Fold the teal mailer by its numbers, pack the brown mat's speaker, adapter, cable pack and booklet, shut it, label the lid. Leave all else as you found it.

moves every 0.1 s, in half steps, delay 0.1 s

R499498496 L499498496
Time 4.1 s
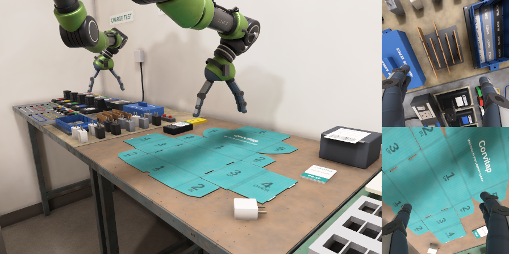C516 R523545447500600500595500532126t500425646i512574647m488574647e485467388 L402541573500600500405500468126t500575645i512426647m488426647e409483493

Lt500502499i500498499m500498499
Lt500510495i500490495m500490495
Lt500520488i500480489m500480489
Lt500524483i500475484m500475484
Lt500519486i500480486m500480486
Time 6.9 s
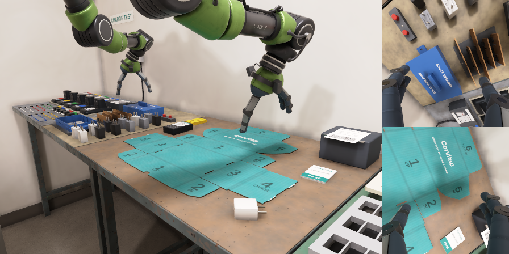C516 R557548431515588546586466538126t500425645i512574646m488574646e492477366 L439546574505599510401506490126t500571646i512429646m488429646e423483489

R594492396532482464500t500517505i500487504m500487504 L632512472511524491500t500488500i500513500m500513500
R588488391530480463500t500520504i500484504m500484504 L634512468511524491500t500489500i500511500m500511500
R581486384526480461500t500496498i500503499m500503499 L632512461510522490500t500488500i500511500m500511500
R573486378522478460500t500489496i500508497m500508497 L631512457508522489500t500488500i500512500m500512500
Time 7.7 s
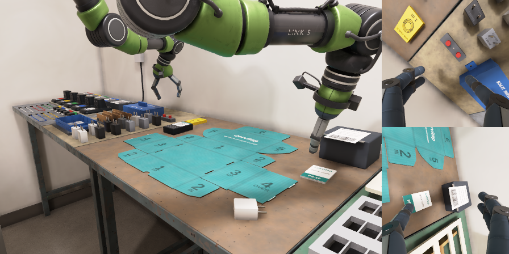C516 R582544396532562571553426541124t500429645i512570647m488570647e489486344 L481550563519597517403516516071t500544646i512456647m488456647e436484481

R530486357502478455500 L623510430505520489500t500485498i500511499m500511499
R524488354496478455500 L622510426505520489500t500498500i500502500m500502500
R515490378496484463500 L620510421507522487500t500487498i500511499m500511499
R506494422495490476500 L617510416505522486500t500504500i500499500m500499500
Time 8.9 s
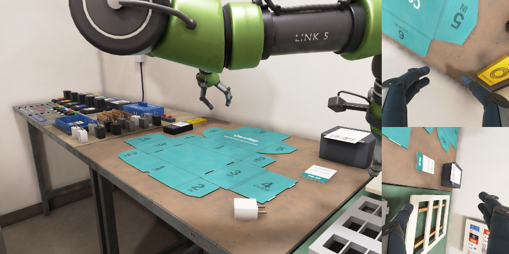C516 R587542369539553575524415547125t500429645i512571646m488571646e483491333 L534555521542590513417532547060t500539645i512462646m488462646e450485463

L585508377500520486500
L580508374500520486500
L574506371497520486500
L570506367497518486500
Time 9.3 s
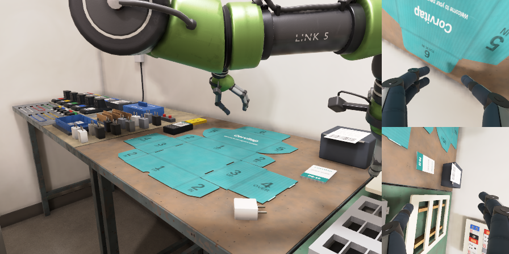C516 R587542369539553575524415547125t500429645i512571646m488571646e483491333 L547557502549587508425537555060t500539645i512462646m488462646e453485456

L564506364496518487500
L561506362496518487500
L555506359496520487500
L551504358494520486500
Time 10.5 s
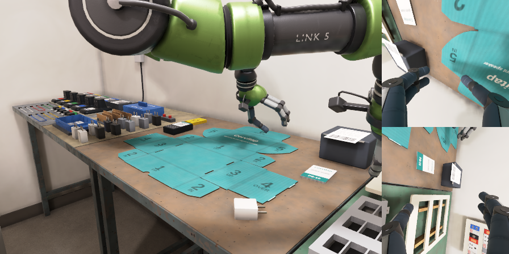C516 R587542369539553575524415547125t500429645i512571646m488571646e483491333 L565559453562578491445551566060t500539645i512462646m488462646e456485440

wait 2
R496496501 L496498501
L496496501
R496496501
hold
L496498501
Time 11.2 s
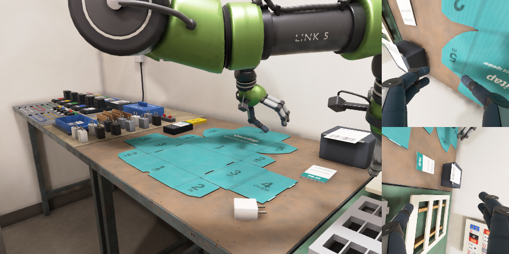C516 R587542369539553575524415547125t500429645i512571646m488571646e482491333 L565559454562578491445551566060t500539645i512462646m488462646e456486440

hold
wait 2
B498499504
B492496515
B485491530
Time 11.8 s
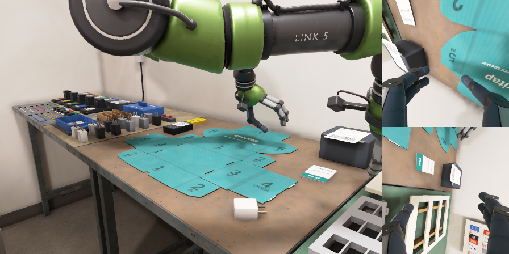C516 R586542372537553576524415548125t500429645i512571646m488571646e482491333 L563559456562578492444551565060t500539645i512462646m488462646e454486440

B478486545
B472482557
B467479566
B465477571
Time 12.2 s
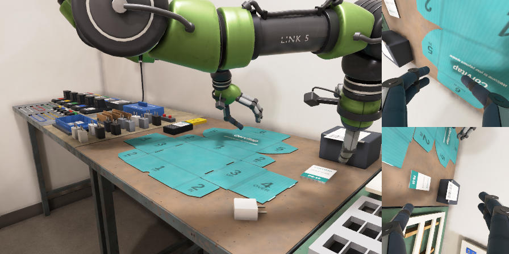C516 R576541390525553581516415551125t500429645i512571646m488571646e480491336 L540559470562578502434551555060t500539645i512462646m488462646e435486437

B464477573
B465477572
B468479568
B472481560
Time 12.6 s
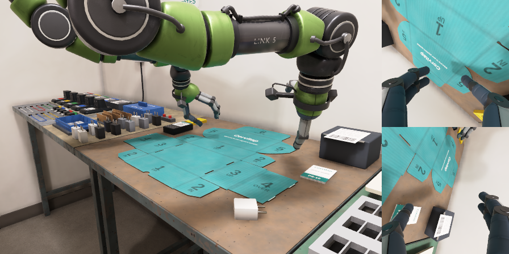C516 R557541415506553585503415553125t500429645i512571646m488571646e477491340 L504558483560578516423551539060t500539645i512462646m488462646e412486429

B477485548
B483489535
B490495520
hold
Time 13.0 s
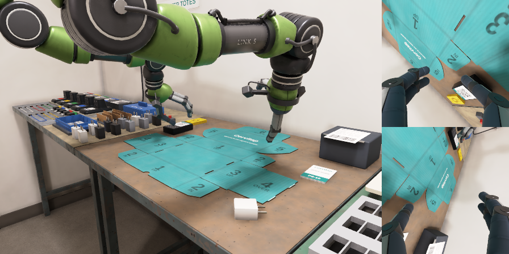C516 R549541422498553585499415553125t500429645i512571646m488571646e475491341 L490558486559578522420551532060t500539645i512462646m488462646e400485423

hold
hold
hold
hold
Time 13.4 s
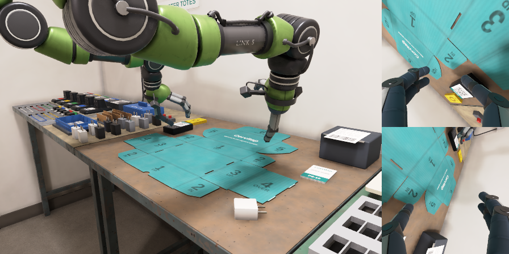C516 R549542423498553585499415553125t500429645i512571646m488571646e475491341 L490559487558578522420551532060t500539645i512462646m488462646e400486423

hold
hold
hold
hold
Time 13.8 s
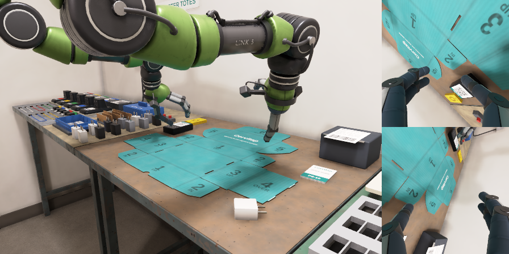C516 R549542422498553585499415553125t500429645i512571646m488571646e475491341 L490559486558578522420551532060t500539645i512462646m488462646e400486423

L497500500
R497504500e503504503 L496506499e503504503
R497514497e503514503 L497514497e503514503
R497520497e503522503 L497520497e503520503
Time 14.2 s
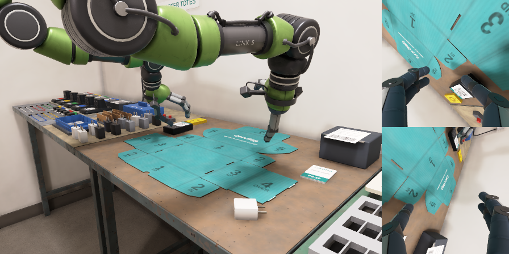C516 R549543423498553585499415553125t500429645i512571646m488571646e475492341 L489560486558578522420551532060t500539645i512462646m488462646e400486423

R497518497 L499516499e504516504
R497508500
hold
hold
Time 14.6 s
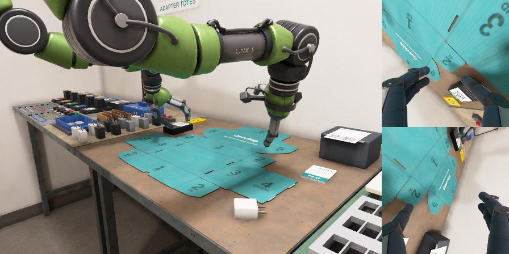C516 R549545423498553585499415553125t500429645i512571646m488571646e475494341 L490562486558578522420551532060t500539645i512462646m488462646e400489423

hold
R501524501
R506552506 L497502500
R507576507 L507524501
R504582504500502500500 L516546504500502500500
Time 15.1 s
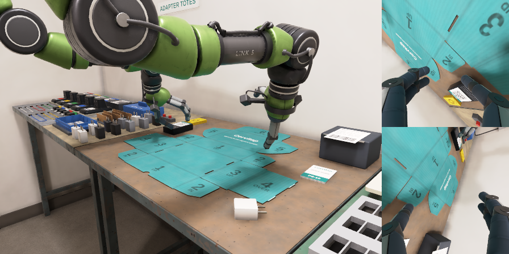C516 R550551423498553585499415553125t500429645i512571646m488571646e477493342 L490563486558578522420551532060t500539645i512462646m488462646e401489423

R499570501 L514552503
R492550500 L506542500
R469528498 L482524496496502501500
R446512495500504500500 L460510495490502502500
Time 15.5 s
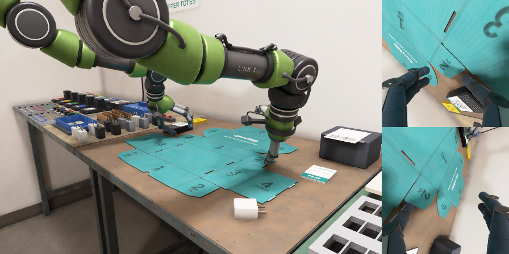C516 R550560424498553585499415553125t500429645i512571646m488571646e478492343 L492570487559578521420551532059t500539645i512462646m488462646e405485426

R431504494 L446504498486504503500
R424502496500506500500t500497499 L441502504483504503500t500503501
R425502497t500496499 L441500510483506503500t500504501
R425502494500506500500 L441500510482506502500t500505501
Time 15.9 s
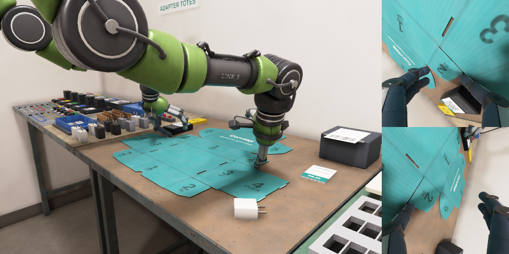C516 R541560423501553585500415553122t500431646i512571646m488571646e468498339 L485570487558580515420552531056t500536645i512462646m488462646e399488426

R425502477501506501500t500495499 L440500493482506502500t500506501
R420504456501506501500 L437502473483506503500t500507501
R417504442501506501500t500494498 L433502457482506505500
R415502435 L430502446482506505500t500508500
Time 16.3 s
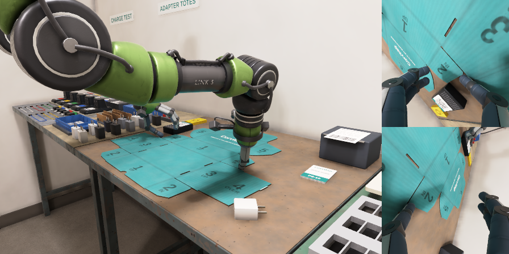C516 R529561419504553585501415553121t500432647i512571646m488571646e456502332 L476570485557582505420554528057t500536646i512462646m488462646e393492424

R418502435t500492497 L427502443482504505500
R420502436500502503500t500491497 L427504443482502505500t500508500
R421504438 L425504445482500505500
R422504439t500490496 L423504442482500505500
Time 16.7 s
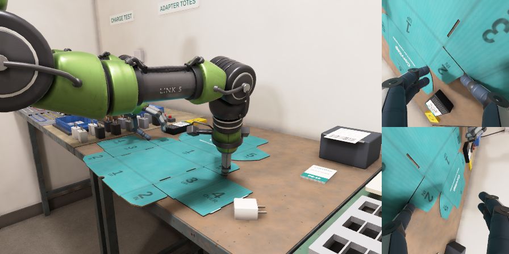C516 R518560410505553585502415553123t500431647i512571646m488571646e443505323 L466569478555583498420554525059t500538645i512462646m488462646e384497419

R424504446500494503500 L413504441480494503500t500507500
R431502456500490503500 L408500442482490502500t500508501
R457486470500490503500t500489495 L426486465486490503500
R487470479503492503500 L452468481
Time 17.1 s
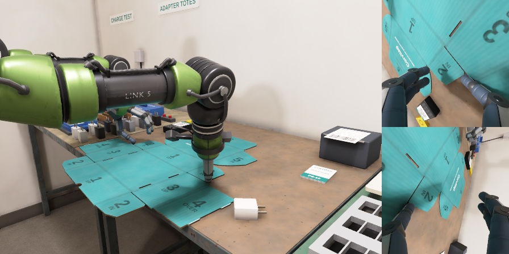C516 R508560403503553585501415553124t500430646i512571646m488571646e434506317 L454569470554584492418555518060t500539645i512462646m488462646e375502412

R518466493516484504500t500491496 L465454455496498499500
R543470505531474508500t500499499 L467446413499500496500t500502500
R555478509544466512500t500505502 L459458366497500494500t500496499
R562482510553462512500t500507503 L453470341498500493500t500494499
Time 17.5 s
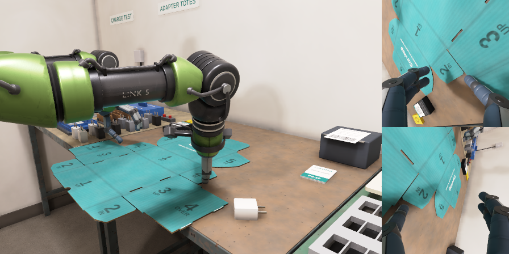C516 R510556403493545589499411545126t500422642i512571646m488571646e440505320 L448563462554583491418555515066t500546646i512462646m488462646e366504404

R564486512555460512500t500506503 L450484330498500493500
R563488516554460510500 L447492327498500493500
R551492522554460510500 L449498331497500494500
R537496525551462510500 L450506335496502493500t500499500
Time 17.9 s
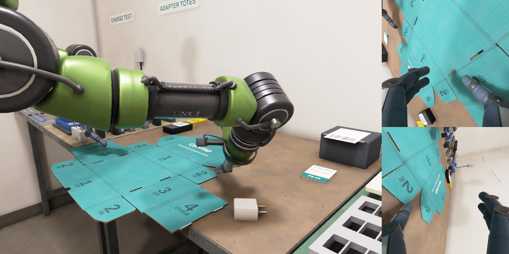C516 R519554405471517594498401517126t500428645i512571646m488571646e460502327 L441560436557582491420558515061t500540645i512462646m488462646e349505389

R520498519537472508500 L460528345497502492500
R509498511 L471550361
L480560400
R496498501503498500500 L488556444499500496500
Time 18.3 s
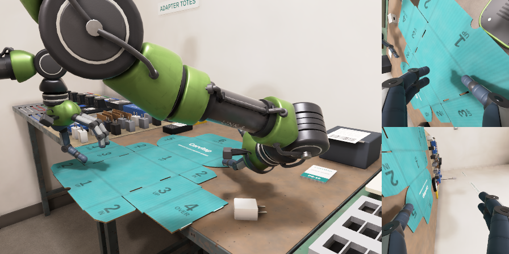C516 R523553408457497590501400497125t500428646i512571646m488571646e475496332 L435566411560580490422561515060t500539645i512462646m488462646e334503386

L494550477
R494500503 L500544494
R481500520501496501500 L501532499
R461498543506494503500
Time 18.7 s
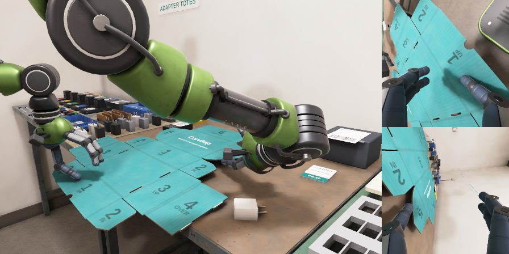C516 R522553408457496590501400496125t500428646i512571646m488571646e475496332 L434573408561579490422562514059t500538645i512462646m488462646e333503387

R445496563507490504500
R436496569507488504500
R450496555506490503500 L497486500t500502501
L501466501
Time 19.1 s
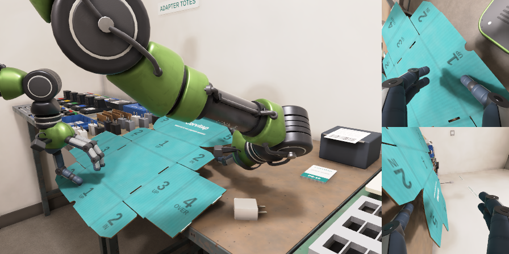C516 R515552417452492587504400493125t500428646i512571646m488571646e474496336 L435574408561579490423562514059t500538645i512462646m488462646e333503387

L519436515
L544416535
L577424558
L598446575t500499499
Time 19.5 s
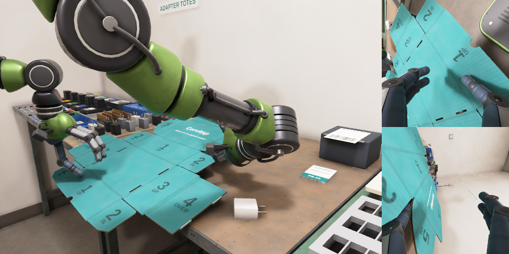C516 R512552420451491586504400492125t500428646i512571646m488571646e474496337 L438565411561579489423562514061t500540646i512462646m488462646e338504388

L583470564
L552486541
hold
L503496506500500500500
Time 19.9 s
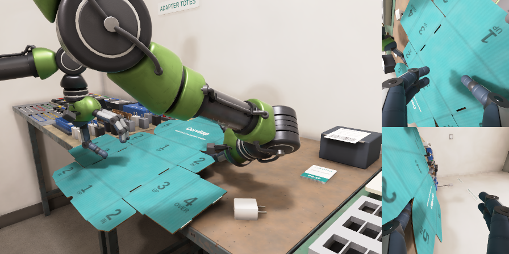C516 R513553420451491586504400492125t500428646i512571646m488571646e474496337 L451560420561579489422562514060t500539645i512462646m488462646e350505391

hold
hold
R497498500
L503502503
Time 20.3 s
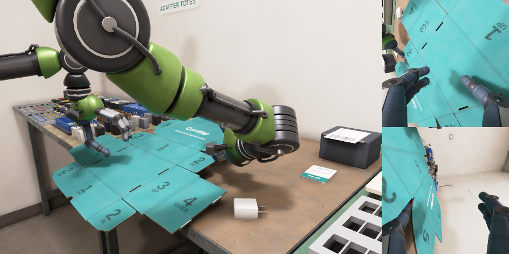C516 R512552420451491587504400492125t500428646i512571646m488571646e474496337 L451560420561579489422562514060t500539645i512462646m488462646e350505392

L527518521
L553536540
L553554540
L536560529
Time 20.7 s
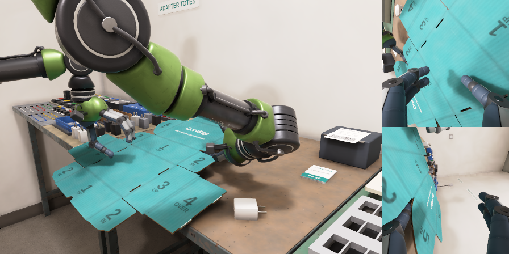C516 R512552420451491587504400492125t500428646i512571646m488571646e474496337 L455563424561579489422562514060t500539645i512462646m488462646e357506394

Rt500501500 L513548512
L501530504t500501501
hold
Rt500505501 Lt500507502
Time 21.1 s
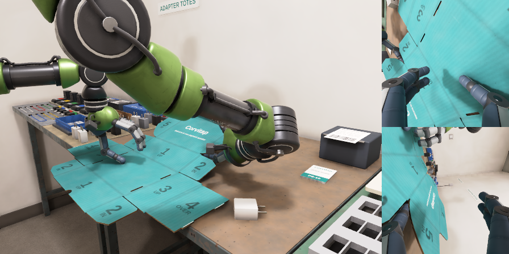C516 R512552420451491586504400492126t500425644i512571646m488571646e474496337 L458569426560579489422561514054t500533644i512462646m488462646e360505396

Rt500505502 Lt500509502
Rt500506502 Lt500511502
Lt500512502
Rt500507503 L501508499t500513502
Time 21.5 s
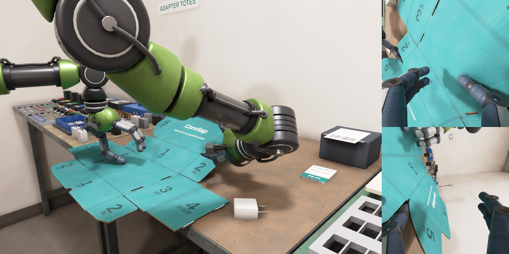C516 R512552420451491586504400492126t500426644i512571646m488571646e474496337 L458569426560579489422561514054t500533644i512462646m488462646e360505396

R499494499t500504503i500503500m500503500 Lt500514502
R489474500504496504500t500494499i500511496m500511496 Lt500515502
R477446500509490505500t500501502i500502500m500502500 Lt500516502
R460424498507482510500t500494497i500508496m500508496
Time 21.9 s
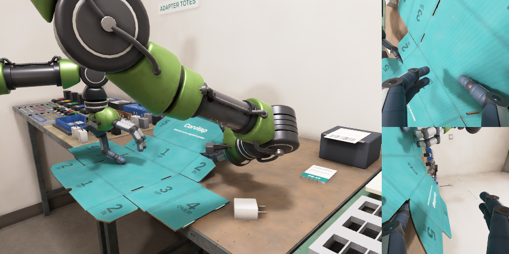C516 R512549420450489586505401491126t500420643i512577645m488577645e473496337 L458569426560580490422561514055t500535645i512462646m488462646e360505396

R443412493502476510500t500498499i500504498m500504498 Lt500517501
R435416487495472514500t500489492i500512492m500512492 Lt500517501
R429428482490468519500t500482486i500519488m500519488 Lt500518501
R430454474489472520500t500478482i500521486m500521486
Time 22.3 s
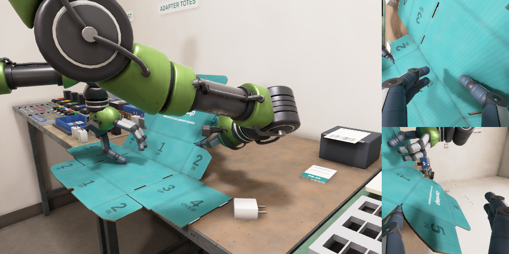C516 R505538418441488580510401492126t500410637i512584641m488584641e467499335 L459569427560580490422561515057t500536645i512462646m488462646e360505396

R432480470486478517500t500482484 Lt500518500
R443514478477490498500t500488487 Lt500519500
R459542488467498477500t500494492
R487562479461500465500t500496495 Lt500520500
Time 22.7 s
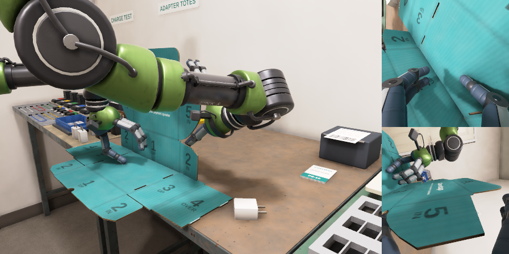C516 R496535415434492574514401502126t500394624i512602629m488602629e461501333 L459569427560579490422561514057t500537645i512462646m488462646e360505396

R509574459457500467500t500493492
R509562450459498491500t500492490 Lt500520500
R491544455461498521500t500496494 Lt500521500
R467528477473504546500t500497495
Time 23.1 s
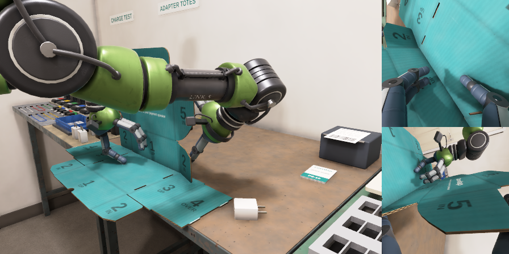C516 R496546410434516573501403522126t500395625i512602629m488602629e459502332 L459569427560579490422561514058t500537645i512462646m488462646e360505396

R452520501486510558500t500494492 Lt500522500
R451520528507514554500t500495492
R456522546526516542500t500499495
R471532542529516525500t500495491
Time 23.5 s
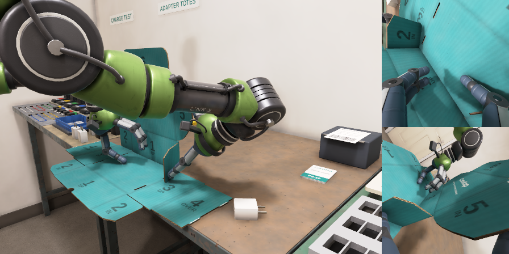C516 R489549411435499576531408525126t500400629i512602629m488602629e461501333 L459568427560579490422561515059t500538646i512462646m488462646e360505396

R485544527t500491489i500501499 Lt500522499
R495540511t500494491
Rt500493490
Rt500490487 Lt500522499
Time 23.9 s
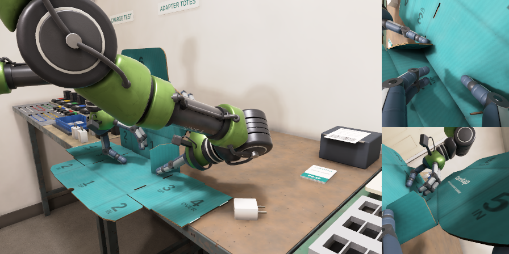C516 R488553413438490578537409517126t500403633i512602629m488602629e465499336 L459568427561579490422561515060t500539645i512462646m488462646e361505396

Rt500486484
Ri500502499
Rt500485484
Rt500483483i500501499
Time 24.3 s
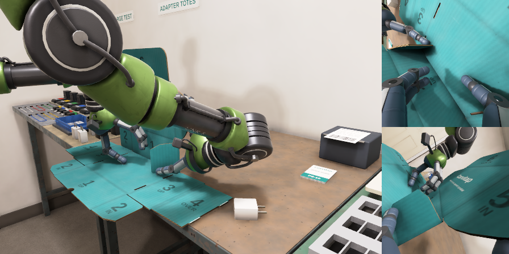C516 R488554414439490578538409518126t500408633i512604628m488602629e466499336 L459568427561579490422561515060t500539645i512462646m488462646e361505396

Rt500481481
R493512504t500482480
Rt500483481i500499500
Rt500485482 L487502482
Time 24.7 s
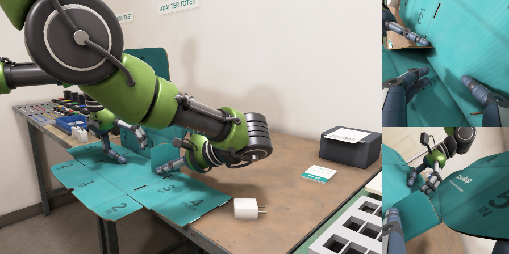C516 R488554414439489578538409518126t500405635i512601629m488602629e466499336 L459568427561579490423561515060t500539645i512462646m488462646e361505396

R494514506504502496500t500486483 L482472458
R494514506504502499500t500485483i500502498 L467458421497498500500
R496510507504502499500t500483481i500503497 L453462388t500516499
Rt500484482i500504497 L439476364499496499500t500498500
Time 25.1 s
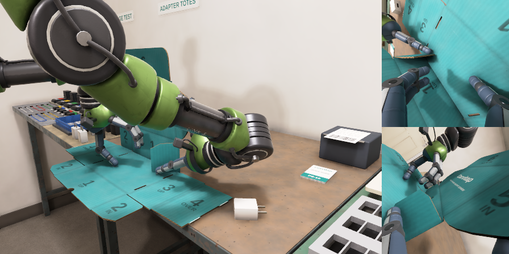C516 R488554414438490578540410519126t500407636i512600630m488602629e466499337 L456564417560579490422561514079t500559645i512462646m488462646e354506393

L432488351t500484501
R494512503i500505496 L428496347499496499500t500481501
Rt500484484 L428498344
Rt500481483 L434518358499498499500t500493500
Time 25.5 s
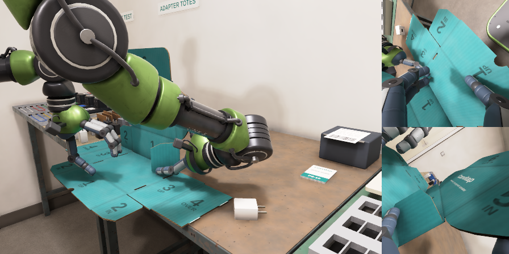C516 R488554414438489578540410519126t500407635i512603628m488602629e467499337 L444563391561579492422561512062t500541646i512462646m488462646e339504393

R497508503504504496500t500479480 L445554384499498499500
R494510503t500480478 L483576428
Rt500481479 L534578477497498500500
Rt500483481i500501499 L561546509t500499500
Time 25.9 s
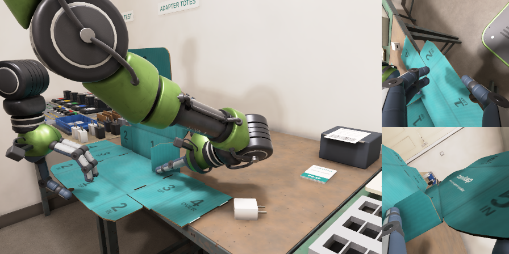C516 R488554415439489578540410519126t500406635i512603628m488602629e467498337 L441571380561579492422562511061t500540646i512462646m488462646e337504397

Rt500485483 L554498516
Rt500485483 L533456515
Rt500484482 L520426514
Rt500484482 L524416521
